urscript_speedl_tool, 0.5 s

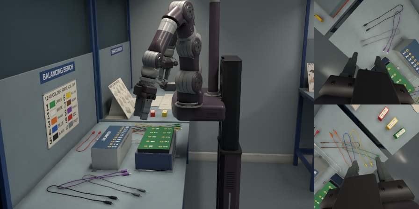R 34 365 2183, -19 97 16, 67 1 75, 50. L -73 363 1290, -23 97 -12, -48 -1 88, 50. Base. Camera 696, 0 24 97, 100 2 0

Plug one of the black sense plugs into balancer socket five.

speedl(in_tool([-0.001, 0.000, 0.000, 0.00, 0.00, 0.00]), a=5) # right
rq_move(120) # right
speedl(in_tool([0.149, -0.050, 0.042, 0.26, 0.33, -0.10]), a=5) # left
rq_move(119) # left
set_base([0.000, 0.000, 0.000])
